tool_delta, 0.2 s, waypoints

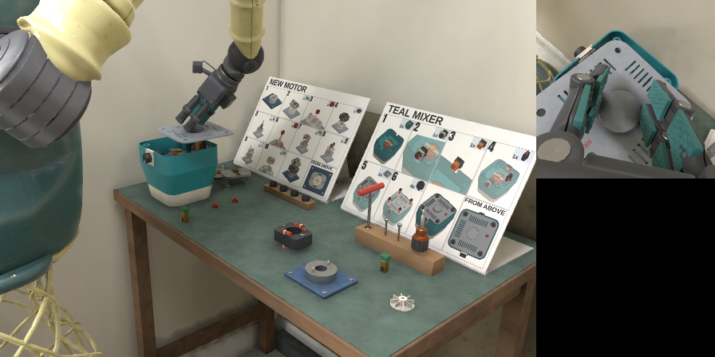R -194 357 1388, -62 74 28, 40 0 91, 47. Camera 1383, 0 35 94, 100 0 0

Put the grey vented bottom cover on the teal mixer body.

R497502514504501495492
